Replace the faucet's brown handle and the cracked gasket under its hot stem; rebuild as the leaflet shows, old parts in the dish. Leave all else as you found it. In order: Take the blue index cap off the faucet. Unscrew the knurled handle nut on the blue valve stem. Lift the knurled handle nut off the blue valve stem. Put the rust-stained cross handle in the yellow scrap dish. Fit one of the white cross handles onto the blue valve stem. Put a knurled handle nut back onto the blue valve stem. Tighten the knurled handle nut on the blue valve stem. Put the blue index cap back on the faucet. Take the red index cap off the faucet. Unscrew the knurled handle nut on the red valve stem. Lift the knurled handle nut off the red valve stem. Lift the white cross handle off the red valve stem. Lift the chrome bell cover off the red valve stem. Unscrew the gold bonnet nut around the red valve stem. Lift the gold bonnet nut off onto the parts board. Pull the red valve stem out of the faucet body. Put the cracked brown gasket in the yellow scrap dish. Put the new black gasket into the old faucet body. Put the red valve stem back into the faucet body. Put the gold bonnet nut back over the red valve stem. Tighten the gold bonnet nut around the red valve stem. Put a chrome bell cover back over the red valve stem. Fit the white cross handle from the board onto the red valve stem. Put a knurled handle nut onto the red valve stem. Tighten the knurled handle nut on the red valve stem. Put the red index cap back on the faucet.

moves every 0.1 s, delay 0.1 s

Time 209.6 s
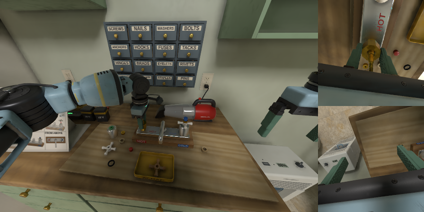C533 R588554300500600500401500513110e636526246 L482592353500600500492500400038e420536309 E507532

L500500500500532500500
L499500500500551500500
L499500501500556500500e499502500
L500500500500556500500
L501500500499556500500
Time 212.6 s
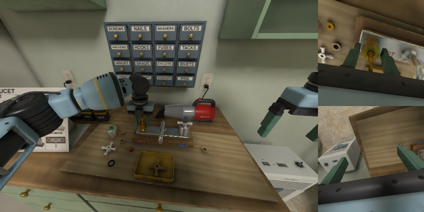C533 R588554300500600500401500513110e635526246 L482592353500600500600500494040e420542309 E507532

L500500500501446500500
L500500500501444500500e500498500
L500500500501444500500
L500500500501444499500
L500500500501444499500e500497500
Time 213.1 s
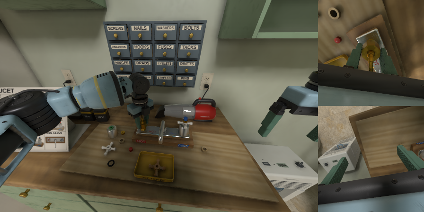C533 R588554300500600500401500513110e635526246 L482591352500600500563500577038e420541309 E507532

L500500500501445499500
L500500500501444499500
L500500500501444499500e499497500
L500500500501444500500
L500500500501445500500
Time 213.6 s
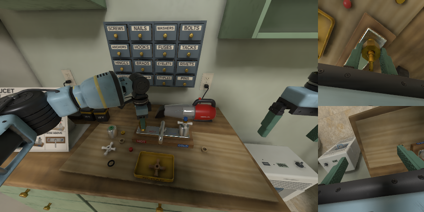C533 R588554300500600500401500513110e635526246 L482591352500600499465501594038e420540309 E507532

L500500500501445500500e499497499
L500500500501444500500
L500500500501444500500
L500500500501445501500e500495499
L500500500501445501500
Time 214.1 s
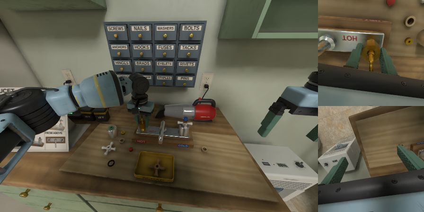C533 R588554300500600500401500513110e635526246 L482592352501600499401501517038e420539309 E507532

L500500500501444501500
L500500500501444500500e501495500
L500500500501444500500
L500500500501444500500
L500499500501445500500e500495499
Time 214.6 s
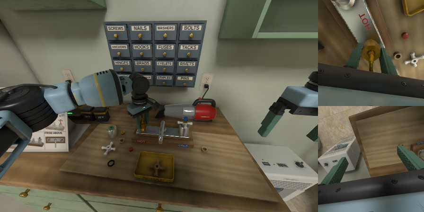C533 R588554300500600500401500513110e635526246 L482591352500600500435500424038e420536309 E507532

L500499500501444500500
L500500500501451500514
L500500500501490500507
L500500500500532500500e498500499
L500500500500552500500
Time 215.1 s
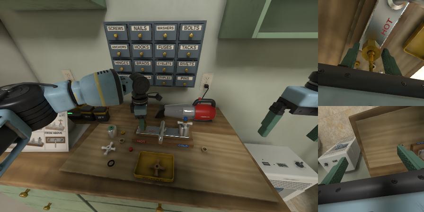C533 R588554300500600500401500513110e635526246 L482591352500600500506500400050e420536309 E507532

L500499501500556500500
L500500500499556500500e501503501
L500500500499556500500
L500500500500556500500
L500501500500556500500e499502500
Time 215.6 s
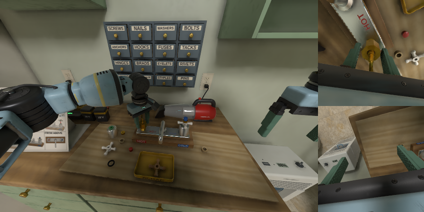C533 R588554300500600500401500513110e635526246 L482591352500600500425500434045e420537309 E507532

L500500500500555501500
L500499500500556501500
L500500500499556500500
L500500500499556500500e500501500
L500501500500555501500
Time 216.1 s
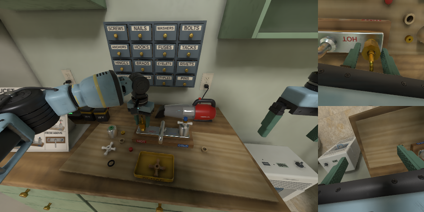C533 R588554300500600500401500513110e635526246 L482591352500600500409500541045e419539309 E507532

L501500500500555501500
L501501500499555500500e500502500
L500500500499556500500
L499499500500556500500
L500500500500556500500e501501501
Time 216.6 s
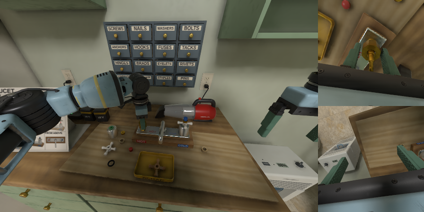C533 R588554300500600500401500513110e635526246 L482591353500600500479500598045e420540309 E507532

L500500500500555501500
L500500500500555501500
L500500500500556500500e501501501
L500500500499556500500
L500500500499556500500
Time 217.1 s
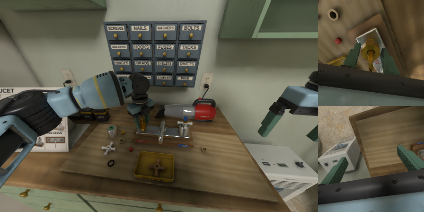C533 R588554300500600500401500513110e635526246 L482591352500600500580500559045e420541309 E507532

L500501500500552500500e501501501
L500500500500532500500
L500499500500512500500
hold
hold
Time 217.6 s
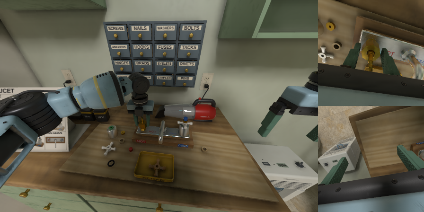C533 R588554300500600500401500513110e635526246 L482591352500600500600500492045e420541309 E507532

L500500500500476500460
L500500500501453500460
L500500500501445500460e500497500
L500500500500445500490
L500500500500444499490
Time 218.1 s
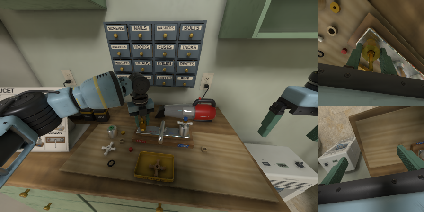C533 R588554300500600500401500513110e636526246 L482591352500600500589500545038e420541309 E507532

L500500500501444499490e498497499
L500500500501444500500
L501500500501444500500
L501500500501444500500e499497499
L500500500501445500500
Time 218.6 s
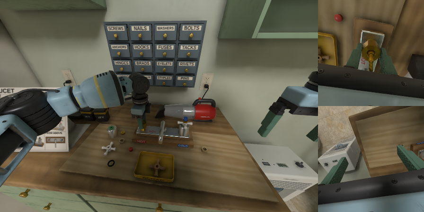C533 R588554300500600500401500513110e635526246 L482591352500600499505501600038e420540309 E507532

L500500500502445500500
L500500500502444500500e498496499
L500500500502444500500
L500500500502444500500
L500500500501445501500e502495500
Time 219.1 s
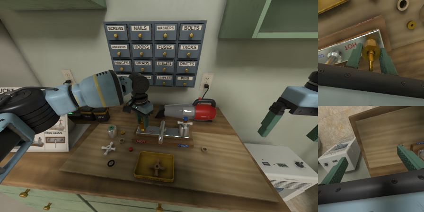C533 R588554300500600500401500513110e635526246 L482591352501600499416501555038e420539309 E507532

L500500500501445501500
L500500500501444501500
L500500500501444501500
L500500500501445500500e501495500
L500500500501444500500
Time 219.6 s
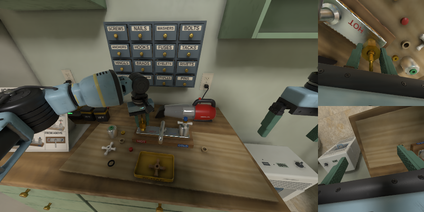C533 R588554300500600500401500513110e635526246 L482591352500600500410500456038e420538309 E507532

L500500500501444500500
L500500500501445500500e501496500
L500500500501444500500
L500500500501451500514
L500500500501490501508e500497499
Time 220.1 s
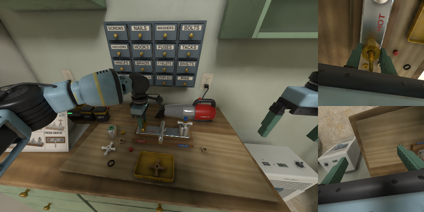C533 R588554300500600500401500513110e635526246 L482591352500600500492500400037e420536308 E507532

L500500500501532501500
L500499500500552500500
L500501500499556500500e499503500
L500500501500555500500
L500500501500555500500
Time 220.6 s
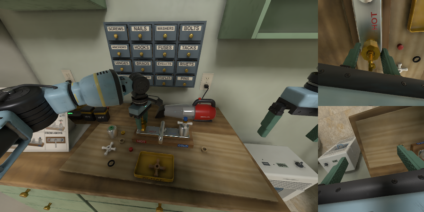C533 R588554300500600500401500513110e635526246 L482591352500600500449500414045e420537309 E507532

L500500500499556501500
L500500500499556501500e500502500
L500500500500555500500
L500500500500555500500e499501500
L500499500500556500500
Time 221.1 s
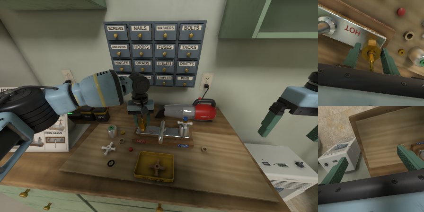C533 R588554300500600499401500513110e635526246 L482591352500600500400500500045e420538309 E507532

L500500500499556501500
L500501500499555501500e501501500
L500500500500556500500
L500500500500556500500
L500501499499556501500
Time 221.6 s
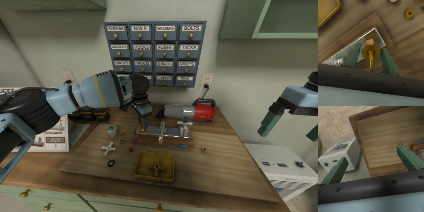C533 R588554300500600500401500513110e635526246 L482591353500600500450500586045e419539309 E507532

L500500500499555501500e501500500
L500500500500555500500
L500500500500555500500
L500500500500556500500e499501500
L500500500499556500500
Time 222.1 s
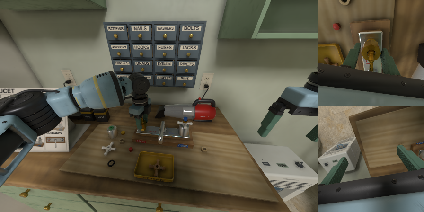C533 R588554300500600500401500513110e635526247 L482591352500600500549500587045e419541309 E507532

L500500500499556501500
L500500500500556500500e500499500
L500500500500551500500
L500499500500532500500
hold
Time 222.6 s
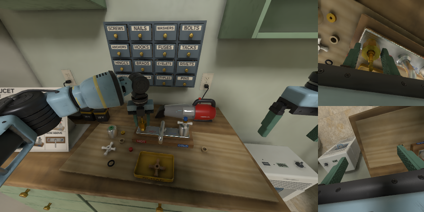C533 R588554300500600500401500513110e635526246 L482591352500600500600500503045e420541309 E507532

L500500500500502500500
hold
hold
L500500500500476500460
L500500500500453500460
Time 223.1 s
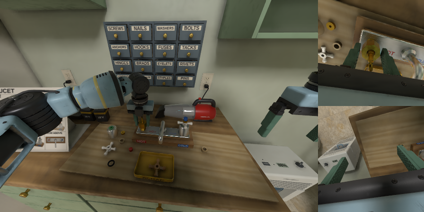C533 R588554300500600500401500513110e635526246 L482591352500600500600500493045e420541309 E507532

L500500500501445500462e500498500
L500500500501445500500
L500500500501445499500e500497500
L500500500500444499500
L500500500501444499500
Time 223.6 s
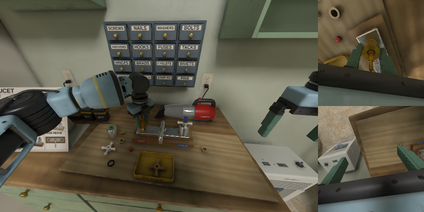C533 R588554300500600500401500513110e635526246 L482591352500600500563500577038e420541309 E507532

L500500500501444500500e500497500
L500500500501444499500
L500500500501445499500
L500500500501445500500e499496499
L500500500501445500500
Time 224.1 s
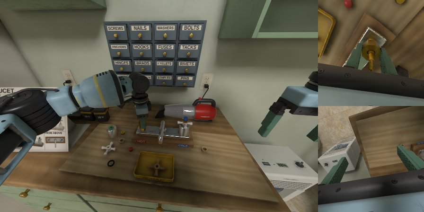C533 R588554300500600500401500513110e635526246 L482591352500600499465501594038e420540309 E507532

L500500500502444500500
L500500500502444500500e500496500
L500500500501445500500
L500500500501445501500
L500500500501444501500e500496499
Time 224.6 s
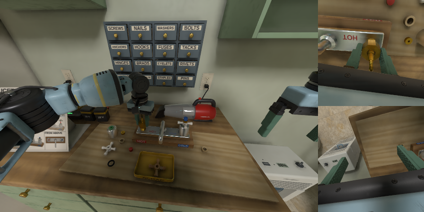C533 R588554300500600500401500513110e635526246 L482591353501600499401501517038e420538309 E507532

L500500500501444501500
L500500500501445501500
L500500500501444501500e500496499
L500500500501444500500
L500500500501444500500e500493499
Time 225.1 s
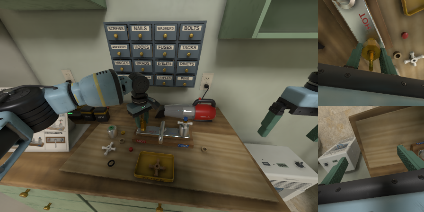C533 R588554300500600500401500513110e636526246 L482591353500600500436500424038e420537309 E507532

L500500500501445500500
L501500500501452500514
L501500500501490500508
L501500500500532500500
L499500500500552501500e500500500
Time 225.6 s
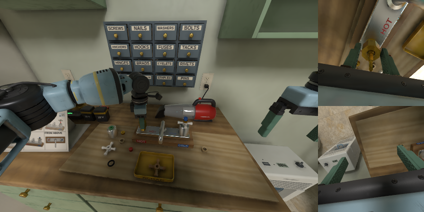C533 R588554300500600500401500513110e635526246 L483590352500600500506500400046e420535308 E507532

L500500501500556501500
L500500500500556500500
L500501500499555500500
L500500500500555500500e499501500
L500500500500556500500
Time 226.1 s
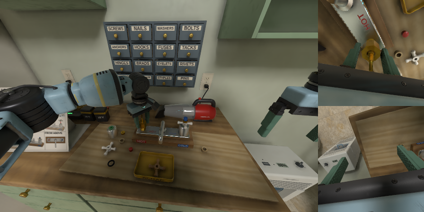C533 R588554300500600500401500513110e635526246 L482591353500600500419500442046e420538309 E507532

L500499500499556501500
L500500500499556501500e502502501
L500500500500556500500
L500500500500555500500
L500500500499555501500e501502500
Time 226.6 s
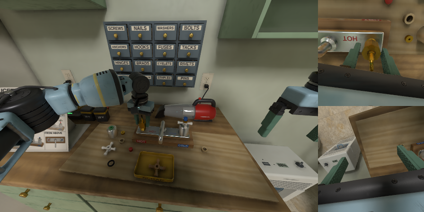C533 R588554300500600500401500513110e635526246 L482590352500600500409500541046e419538309 E507532

L500500500499556501500
L500501500500555500500
L500501500500556500500e499501500
L500500500500556500500
L500499500500556501500
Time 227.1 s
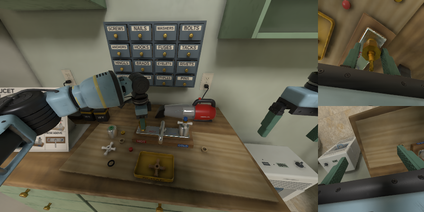C533 R588554300500600500401500513110e635526246 L482591352500600500479500598046e419540309 E507532

L500500500499555501500e501501500
L500500500499555500500
L500500500500555500500
L500501500500556500500e501501501
L500500500500555500500
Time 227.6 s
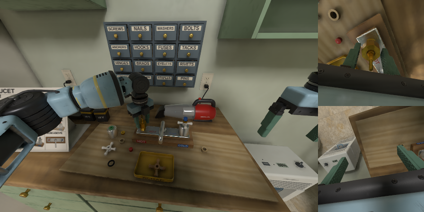C533 R588554300500600500401500513110e635526246 L482591353500600500581500559046e420541309 E507532

L500500500500552500500
L500500500500533501500
hold
L500500500500502500500
hold
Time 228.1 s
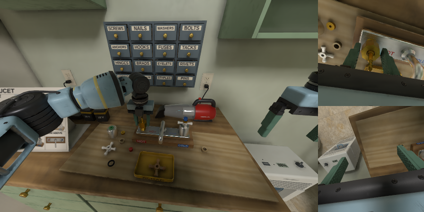C533 R588554300500600500401500513110e635526246 L482591352500600500600500493045e420542309 E507532

hold
L500500500500476500460e501495500
L500500500500453500460
L500499500501445500462
L500499500501445500500
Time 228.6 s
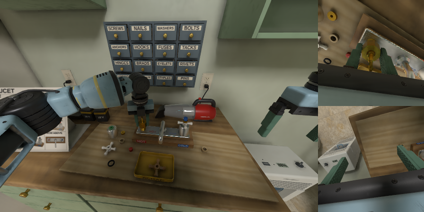C533 R588554300500600500401500513110e635526246 L482591352500600500597500526038e420541309 E507532

L500499500501445499500e500497500
L500499500501444499500
L500499500501444499500
L500499500501444499500e501497501
L500499500501444499500
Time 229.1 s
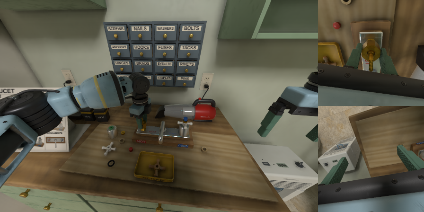C533 R588554300500600500401500513110e635526246 L482591352500600500527500596038e420541309 E507532

L500499500501444499500
L500499500501445500500e499496499
L500499500501445500500
L500499500501444500500
L500499500501444500500e499496499
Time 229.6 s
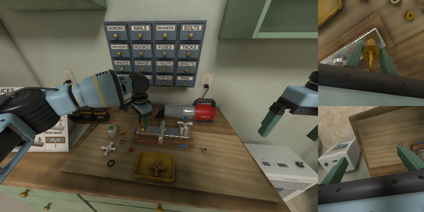C533 R588554300500600500401500513110e635526246 L482591352500600499430501572038e420539309 E507532

L500499500501444500500
L500499500501444500500
L500499500501445501500e502495500
L500499500501445501500
L500499500501444500500
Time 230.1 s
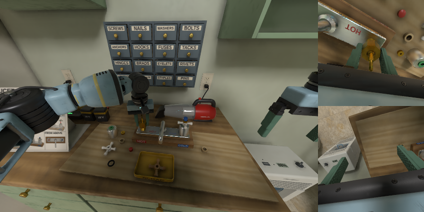C533 R588554300500600500401500513110e635526246 L482591352500600500403500476038e420538309 E507532

L500499500500444500500e500495499
L500499500500444500500
L500499500501444500500
L500499500501445500500e500495499
L500499500501452500514
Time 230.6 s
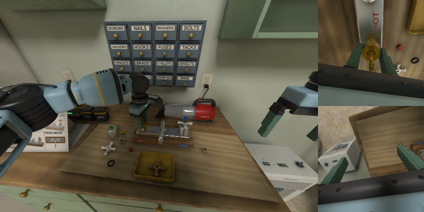C533 R588554300500600500401500513110e635526246 L482590352500600500472500404038e420536309 E507532

L500499500501491500507
L500500500500532500500
L500501500499552500500e499503500
L500500500500556500500
L500499500500556500500
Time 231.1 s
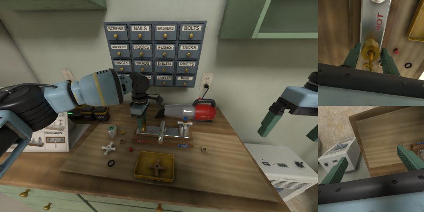C533 R588554300500600500401500513110e635526246 L482590352500600500468500405045e420536309 E507532

L500500500500555500500e499502500
L500501500499556501500
L500500500499555501500
L500501500499555500500e500501500
L500500500500556500500
